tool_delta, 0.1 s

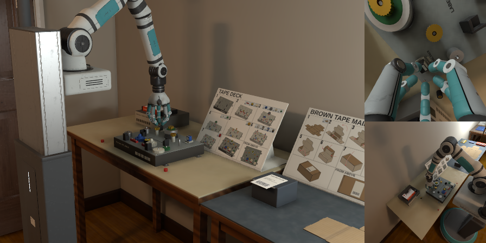R -111 588 2156, 1 100 0, -65 1 76, 32, tips 0 -24 147, 22 -7 146, 14 20 146, -14 20 146, -23 -7 147. Base. Camera 1484, 0 26 96, 100 0 0

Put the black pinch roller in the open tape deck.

R495516494499497504500t500500500i500500500m500500500r500500500l500500500 B500500500
